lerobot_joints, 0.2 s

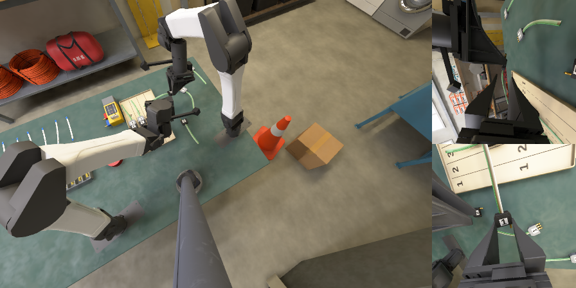R joints 4 9 104 72 74 105, 356 -191 101, -10 27 -96, 97 -17 -15, 31. L joints 72 17 122 -22 135 96, 305 -152 114, 87 -37 -32, -19 34 -92, 27. Camera -118 -37 619, 27 -24 -93, -66 -75 0
{"right_j1.pos": 4.2, "right_j2.pos": 8.9, "right_j3.pos": 103.5, "right_j4.pos": 72.1, "right_j5.pos": 74.2, "right_j6.pos": 104.7, "right_grip.pos": 42, "left_j1.pos": 71.7, "left_j2.pos": 17.0, "left_j3.pos": 121.8, "left_j4.pos": -21.7, "left_j5.pos": 135.3, "left_j6.pos": 96.0, "left_grip.pos": 36}

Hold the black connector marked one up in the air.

{"right_j1.pos": 4.2, "right_j2.pos": 8.9, "right_j3.pos": 103.5, "right_j4.pos": 72.1, "right_j5.pos": 74.2, "right_j6.pos": 104.7, "right_grip.pos": 28, "left_j1.pos": 71.0, "left_j2.pos": 18.2, "left_j3.pos": 120.9, "left_j4.pos": -22.2, "left_j5.pos": 134.8, "left_j6.pos": 95.5, "left_grip.pos": 36}
